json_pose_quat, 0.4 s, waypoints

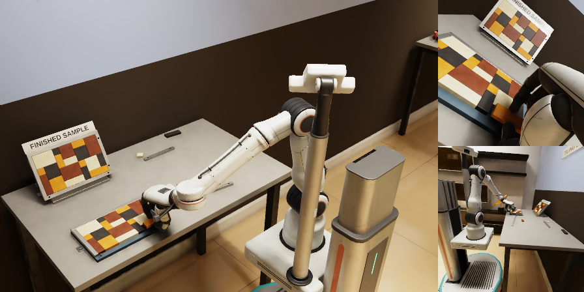R 373 448 878, 25 0 -97, 97 0 25, 9, tips 24 44 154, 25 85 156, 9 63 89, -14 61 79, -31 59 72. Base. Camera -754 1153 1982, 64 -57 -52, -66 -75 2
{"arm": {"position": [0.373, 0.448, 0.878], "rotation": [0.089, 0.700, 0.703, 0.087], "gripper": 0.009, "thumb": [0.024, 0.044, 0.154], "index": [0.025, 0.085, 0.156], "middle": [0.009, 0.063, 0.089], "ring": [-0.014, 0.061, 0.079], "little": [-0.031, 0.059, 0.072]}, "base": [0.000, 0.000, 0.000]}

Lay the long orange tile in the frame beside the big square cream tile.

{"arm": {"position": [0.374, 0.455, 0.868], "rotation": [0.089, 0.700, 0.703, 0.089], "gripper": 0.000, "thumb": [0.025, 0.049, 0.152], "index": [0.026, 0.080, 0.154], "middle": [0.009, 0.063, 0.090], "ring": [-0.015, 0.061, 0.079], "little": [-0.030, 0.059, 0.072]}}
